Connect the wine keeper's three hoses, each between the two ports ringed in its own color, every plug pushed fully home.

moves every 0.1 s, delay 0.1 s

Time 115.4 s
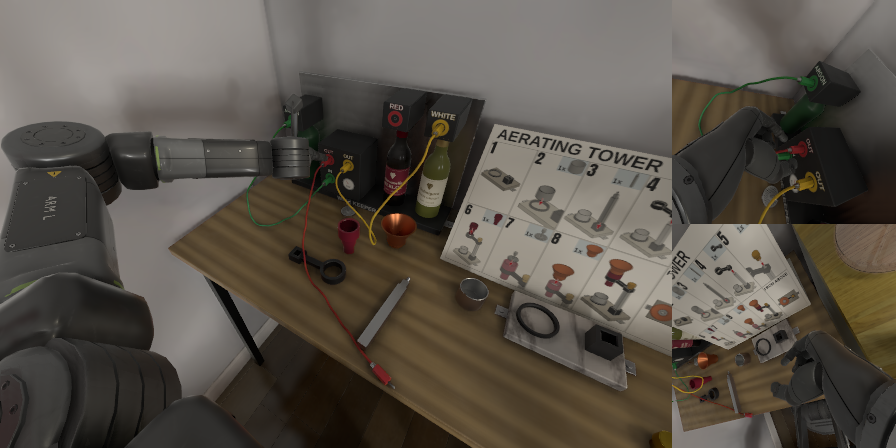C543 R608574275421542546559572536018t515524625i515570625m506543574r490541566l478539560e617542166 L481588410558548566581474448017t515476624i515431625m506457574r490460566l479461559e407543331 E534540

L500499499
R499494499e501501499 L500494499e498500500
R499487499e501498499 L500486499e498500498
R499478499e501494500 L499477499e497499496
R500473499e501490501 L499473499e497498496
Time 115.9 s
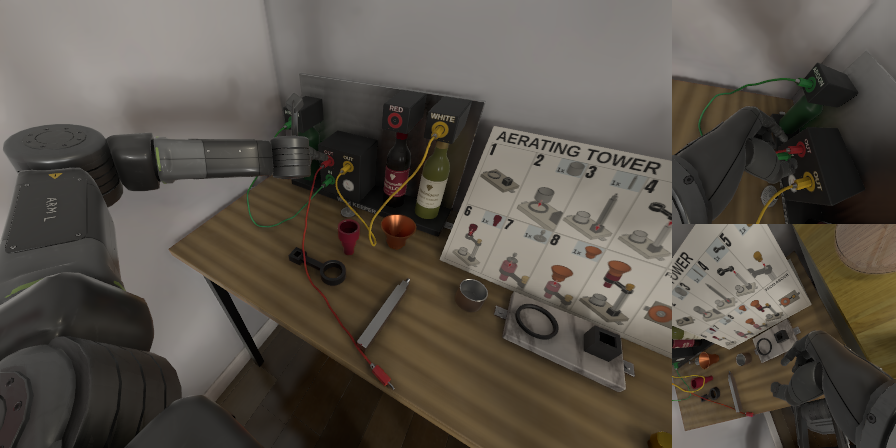C542 R609573276421542546559572536018t515524625i515570625m506543574r490541566l478539560e618544167 L481587411558548566581474448017t515476624i515431625m506457574r490460566l479461559e407545331 E534540

R500474499e501488501 L499474499e498493497
R500478500e500486501 L500479500e499490497
R500480500e500485500 L500480500e500487498
R500481500e500485500 L500481500e500488498
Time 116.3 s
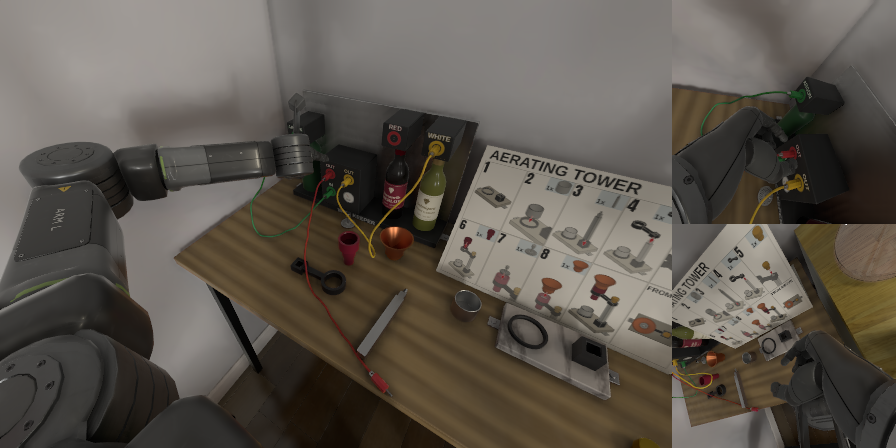C541 R610572278422542546559572536018t515524625i515570625m506543574r490541566l478539560e620547170 L483586413558548566581474448017t515476624i515431625m506457574r490460566l479461559e408550332 E534540

R500480500e500486501 L500480499e500488498
R500481500e500486501 L500482499e500489498
R500479500e500485501 L500480500e500488498
R500480500e500485501 L500480500e500487498
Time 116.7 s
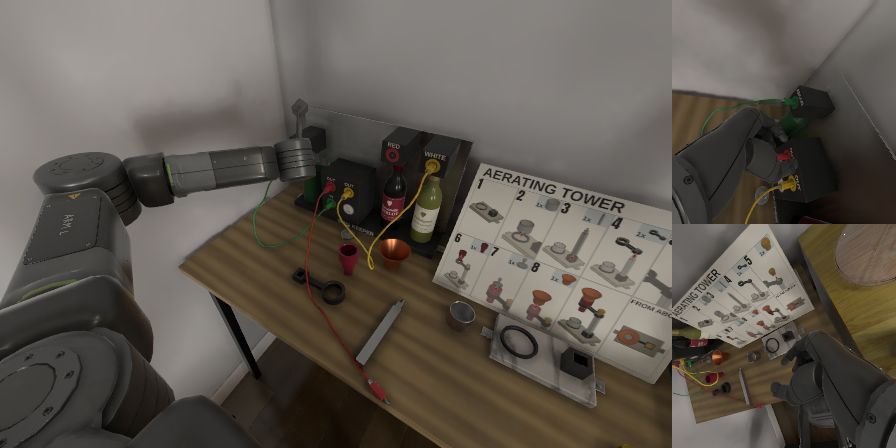C540 R612573280422542546559572536018t515524625i515570625m506543574r490541566l478539560e621549172 L484587415558548566581474448017t515476624i515431625m506457574r490460566l479461559e409554334 E534540

R499478500e500485501 L500478500e500488498
R500481500e500487501 L500481500e500490498
R500487500e500491501 L500487500e501496498
Re500498501 Le502502499
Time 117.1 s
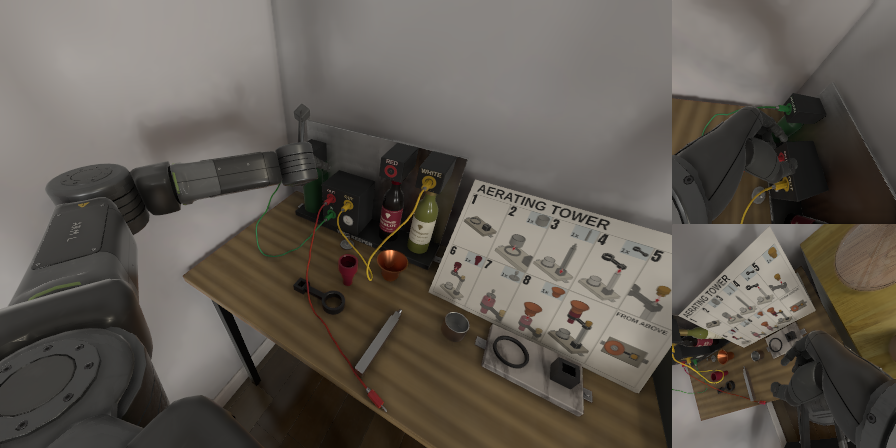C540 R613574281422542546559572536018t515524625i515570625m506543574r490541566l478539560e622553174 L485588416558548566581474448017t515476624i515431625m506457574r490460566l479461559e411559334 E534540

hold
hold
hold
hold
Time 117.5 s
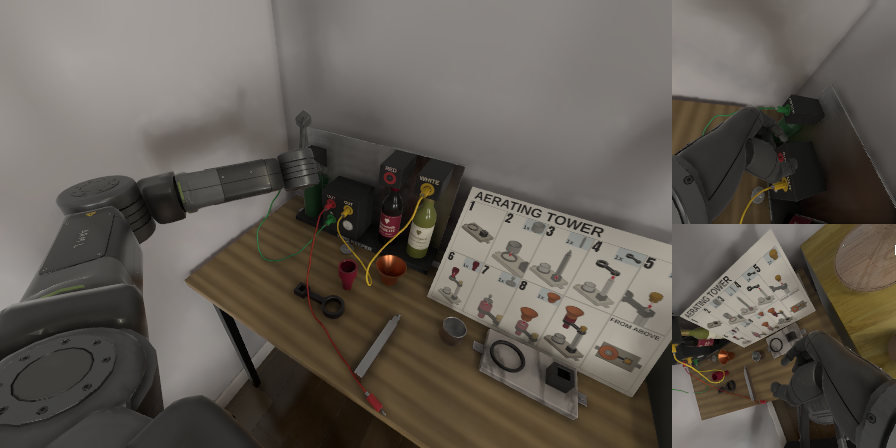C540 R613576282422542546559572536018t515524625i515570625m506543574r490541566l478539560e622556174 L486590416558548566581474448017t515476624i515431625m506457574r490460566l479461559e411562334 E534540

L499500497500502500500
L500502494499504500500
L500504488499509500500
L501506483499513500500
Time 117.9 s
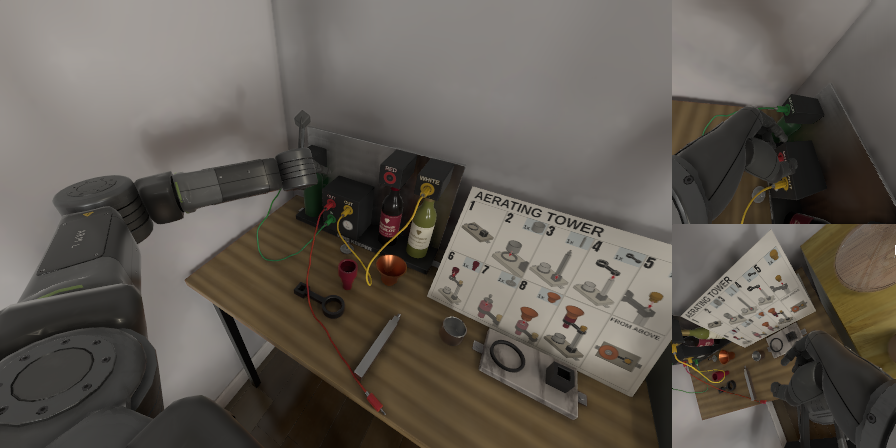C540 R613576282422542546559572536018t515524625i515570625m506543574r490541566l478539560e622556174 L486591415560549564580474445017t515476624i515431625m506457574r490460566l479461559e409562333 E534540

L500508479500517500500
L502510475499520501500
L502512473499521501500
L503512472499522501500
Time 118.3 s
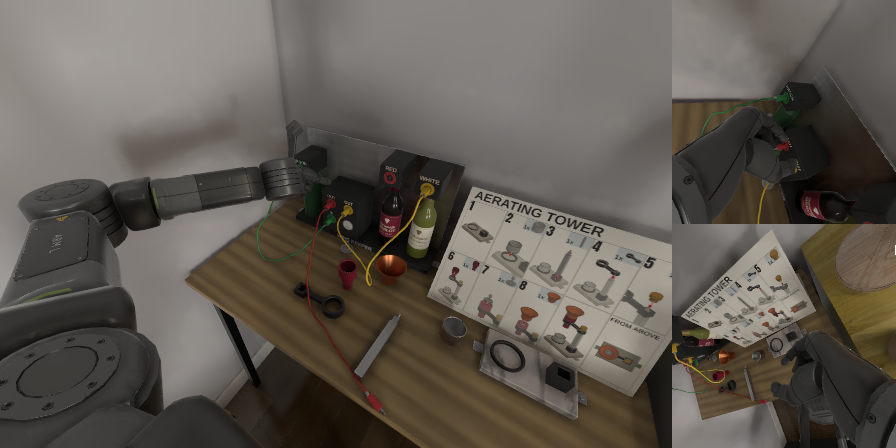C540 R613576282422542546559572536018t515524625i515570625m506543574r490541566l478539560e622556174 L487594407572550548565474429017t515476624i515431625m506457574r490460566l479461559e400560327 E534540

L503513471500522501500
L504512471500522502500
L504513470500522503500
L505513470500522503500
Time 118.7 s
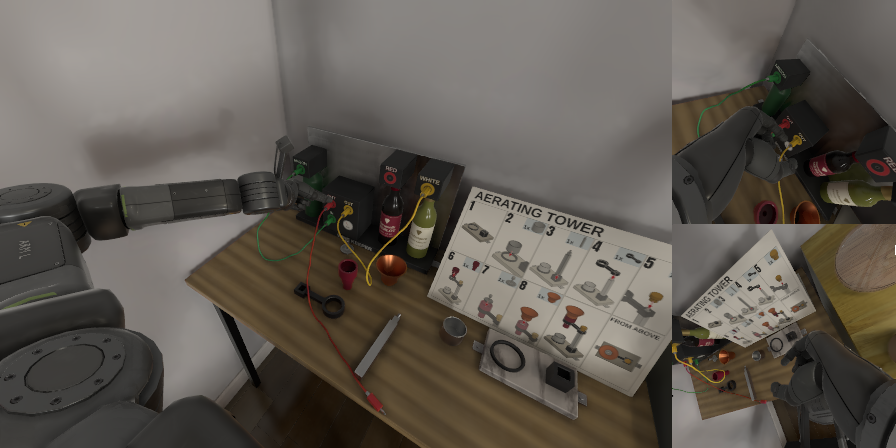C540 R613576282422542546559572536018t515524625i515570625m506543574r490541566l478539560e622556174 L489600395582552526543475413017t515476624i515431625m506457574r490460566l479461559e393557321 E534540

L505514470501521503500
L507514468501522503500
L507514468501521503500
L508515466501522503500
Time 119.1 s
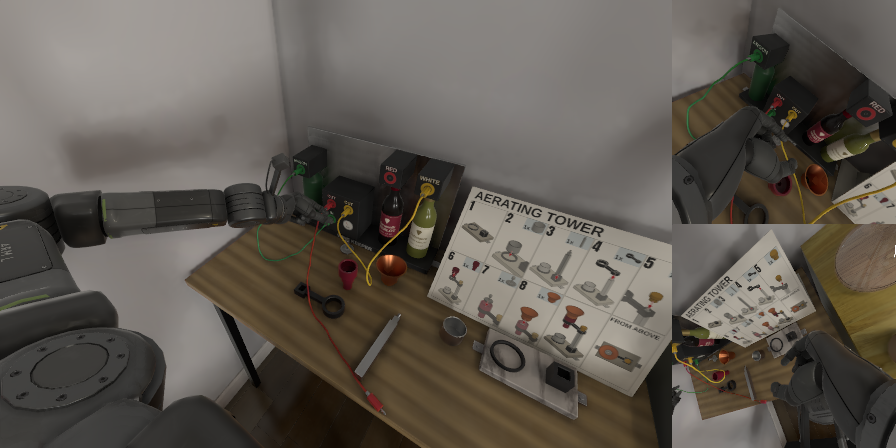C540 R613576282422542546559572536018t515524625i515570625m506543574r490541566l478539560e622556174 L491605382583555503518477404017t515476624i515431625m506457574r490460566l479461559e390556317 E534540

L508515465502521504500
L509515464503521504500
L510516462503521505500
L511517461504521505500
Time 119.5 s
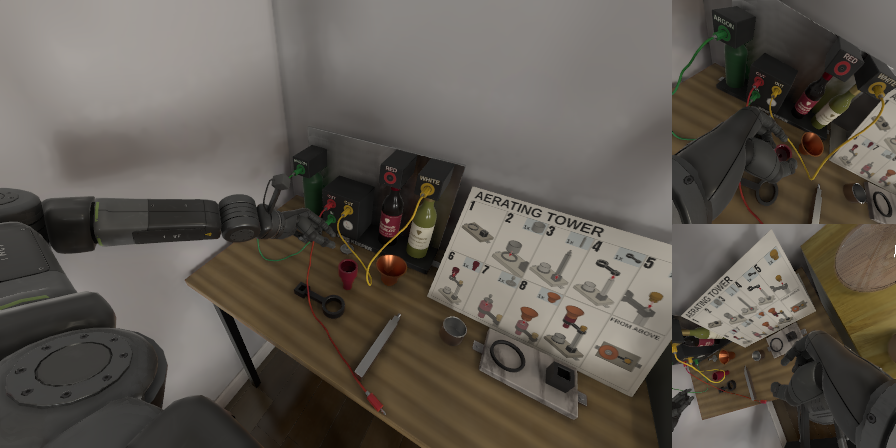C540 R613576282422542546559572536018t515524625i515570625m506543574r490541566l478539560e622556174 L494611368579559482492480402017t515476624i515431625m506457574r490460566l479461559e389555316 E534540

L512518459504521505500
L513518458505521506500
L514518457506521506500
L515518455507520506500
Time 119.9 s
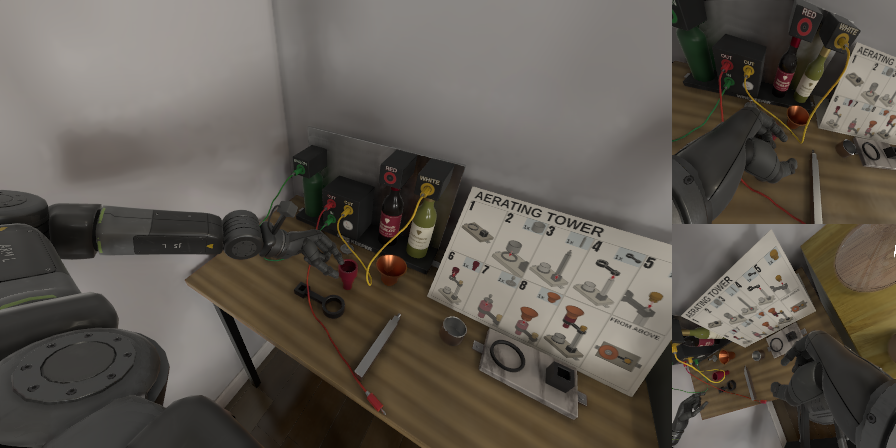C540 R613576282422542546559572536018t515524625i515570625m506543574r490541566l478539560e622556174 L498619352567566465467484407017t515476624i515431625m506457574r490460566l479461559e390557317 E534540

L516519453507519506500
L517520451508519507500
L518521450510519507500
L518523449511518507500e517517515
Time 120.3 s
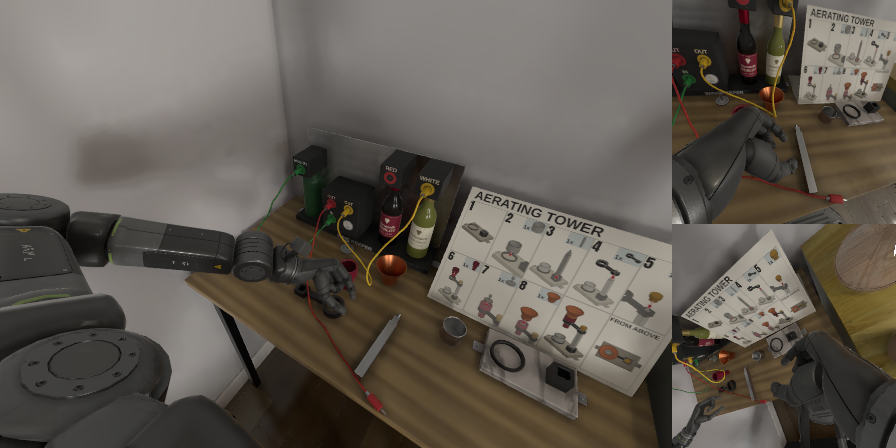C540 R613576282422542546559572536018t515524625i515570625m506543574r490541566l478539560e622556174 L503627333551575458445490417017t515476624i515431625m506457574r490460566l479461559e394562321 E534540

L518526449511516507500
L518528451512515507500
R500499500 L515530457512513506500
L512528466511511504500
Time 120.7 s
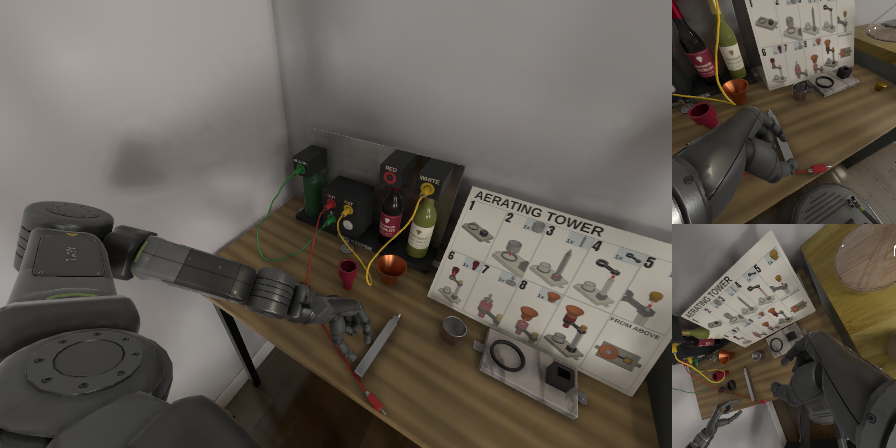C540 R613576282422542546559572536018t515524625i515570625m506543574r490541566l478539560e622556175 L509637314534585461429496429017t515476624i515431625m506457574r490460566l479461559e402572327 E534540

L507524478509508503500e514529500
L504517489506505502500e507524495
L500509497
L499503500
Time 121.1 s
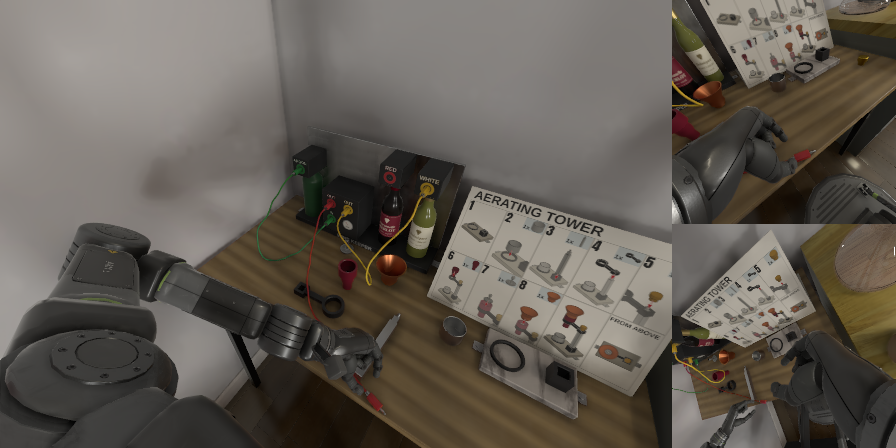C540 R613576282422542546559572536018t515524625i515570625m506543574r490541566l478539560e622556174 L512646307527590467423500436017t515476624i515431625m506457574r490460566l479461559e406581326 E534540

hold
hold
hold
L503504498e500511495
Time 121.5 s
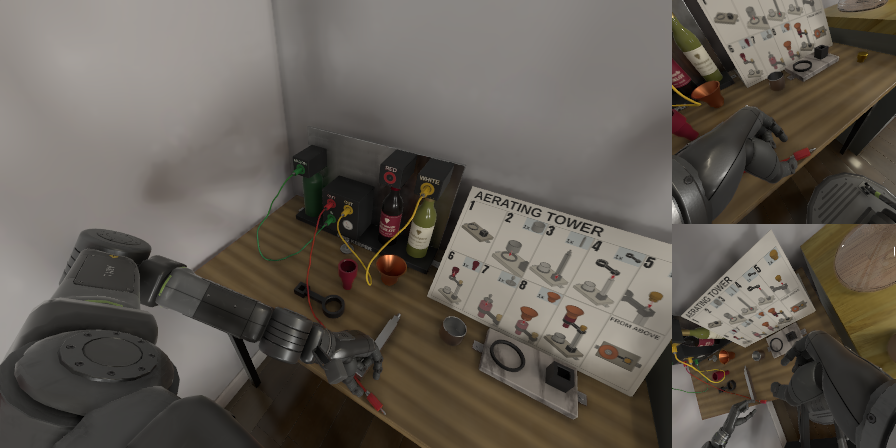C540 R613576282422542546559572536018t515524625i515570625m506543574r490541566l478539560e622556174 L511647307527590467423500436017t515476624i515431625m506457574r490460566l479461559e406581326 E534540

L505509495e500524487
L508518491500499500500e499541475
L507523492500498500500e498547465
L505523494500497500500e498540467
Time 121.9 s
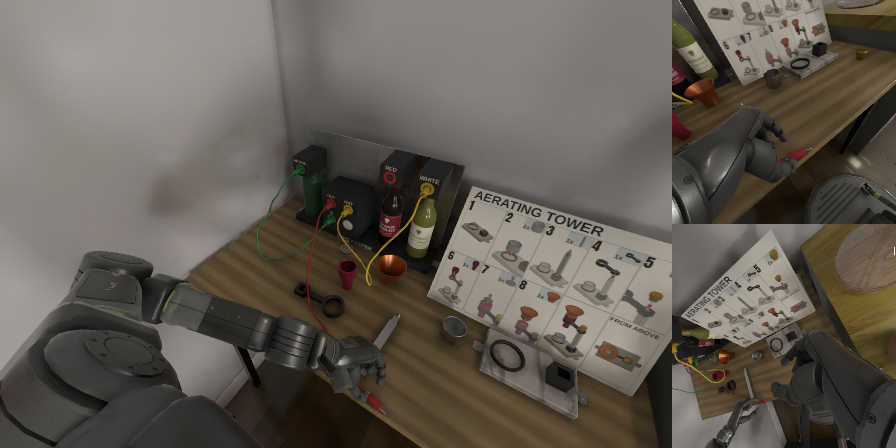C540 R613576282422542546559572536018t515524625i515570625m506543574r490541566l478539560e622556174 L514653304528590467423500436017t515476624i515431625m506457574r490460566l479461559e405594318 E534540

L501517498e498523478
L500509500e499510490
L500503500e500504496
hold
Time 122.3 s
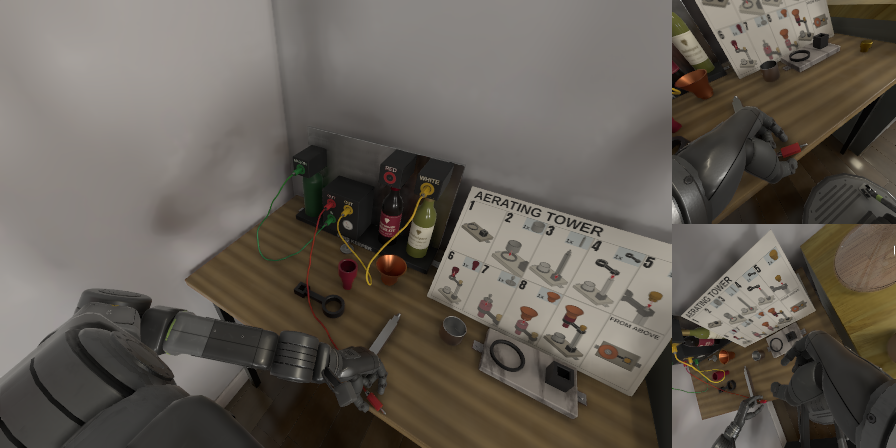C540 R613576282422542546559572536018t515524625i515570625m506543574r490541566l478539560e622556175 L515657304528590468424500434017t515476624i515431625m506457574r490460566l479461559e405600312 E534540

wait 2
L499500500t500496500i500504500
L499501500
Lt500496500i500504500
L500501501t500496500i500504500
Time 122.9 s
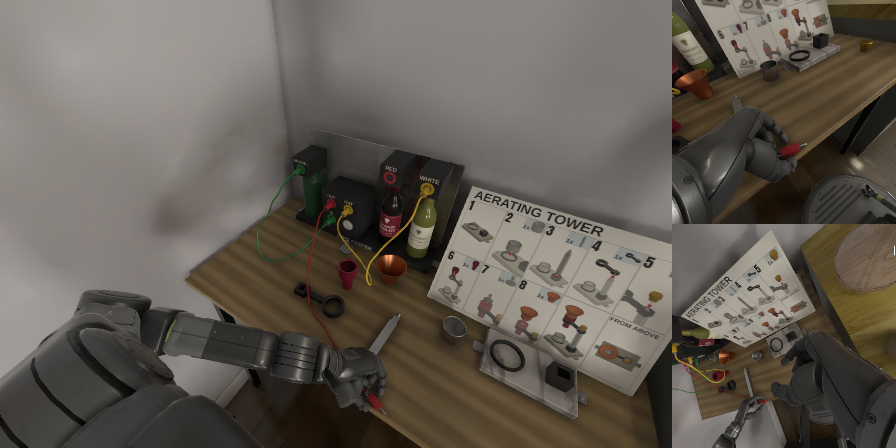C540 R613576282422542546559572536018t515524625i515570625m506543574r490541566l478539560e622556175 L514658303528590468425500434013t515473624i515434625m506456574r490460566l479461559e405600312 E534540

L500501501i500504500
Lt500496500i500504500
Lt500497500i500505500
Lt500496500i500505500
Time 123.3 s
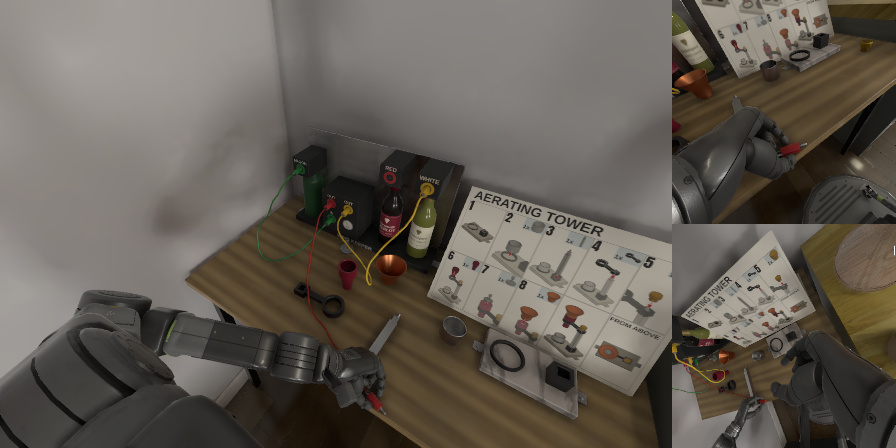C540 R613576282422542546559572536018t515524625i515570625m506543574r490541566l478539560e622556175 L515658304528590468425501434007t515469624i516437626m506456574r490460566l479461559e405600312 E534540

Lt499496500i500506500
Lt499500500i500503499
Lt500494498i501509497m500500499r500500499
L499499501t502487495i503514494m500500497r500500497l500500497
